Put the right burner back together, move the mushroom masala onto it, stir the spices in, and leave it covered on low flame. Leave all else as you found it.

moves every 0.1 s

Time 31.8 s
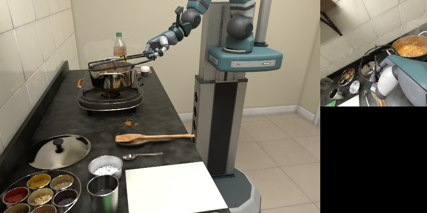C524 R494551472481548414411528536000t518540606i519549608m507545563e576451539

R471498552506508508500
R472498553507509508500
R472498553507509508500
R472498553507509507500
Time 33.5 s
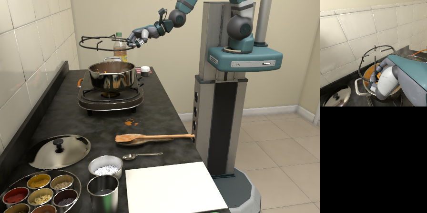C524 R470550517452558434420501560000t518540606i519549608m507545563e571451545

R500499502
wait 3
R502500488500497501500
R504501473499494501500
R505502460499492501500
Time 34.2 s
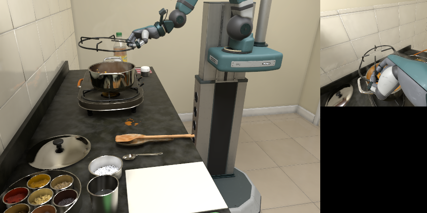C524 R471550512454557432418501557000t518540606i519549608m507545563e571451544

R505503453498491500500
R506502450498490500500
R507502449498490500500
R507502448498490501500
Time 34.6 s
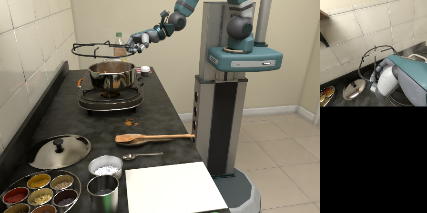C524 R473551492464556425411503545000t518540606i519549608m507545563e567453540

R507503448498490500500
R507502448498491500500
R507502449497491500500
R507502450497492500500
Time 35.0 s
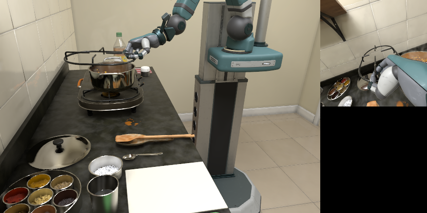C524 R476553471475553419406506533000t518540606i519549608m507545563e563455533

R507502452498492500500
R506501460498494500500
R505501470499495501500
R502500484
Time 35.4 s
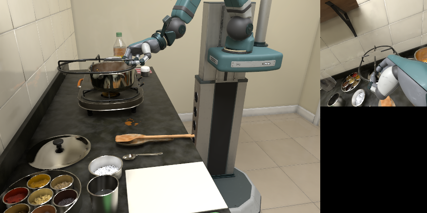C524 R478553456483551416403508525000t518540606i519549608m507545563e560458526

R501499494500499501500
R500499500
hold
R499499502
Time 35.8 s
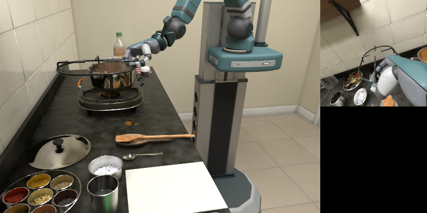C524 R479554453484551415403508523000t518540606i519549608m507545563e559459525

B497500501
B491500501
B484500501
B478500501
